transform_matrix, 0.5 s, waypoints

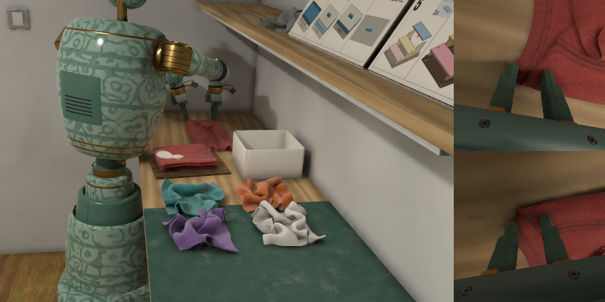R 633 -101 22, 0 0 -100, -76 -65 0, 27. L 556 5 23, 20 -23 -95, -77 -64 -1, 28. Base. Camera -1366 -1190 693, 84 42 -35, 47 -88 5
right matrix: 0.647 -0.762 0.005 0.633 -0.762 -0.647 0.002 -0.101 0.002 -0.005 -1.000 0.022; gripper: 0.027
left matrix: 0.608 -0.768 0.203 0.556 -0.733 -0.640 -0.230 0.005 0.307 -0.008 -0.952 0.023; gripper: 0.028
base: 0.000 0.000 0.000

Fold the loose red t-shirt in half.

right matrix: 0.647 -0.763 0.006 0.634 -0.763 -0.647 0.001 -0.100 0.003 -0.005 -1.000 0.015
left matrix: 0.607 -0.768 0.203 0.556 -0.733 -0.640 -0.231 0.005 0.307 -0.008 -0.952 0.017
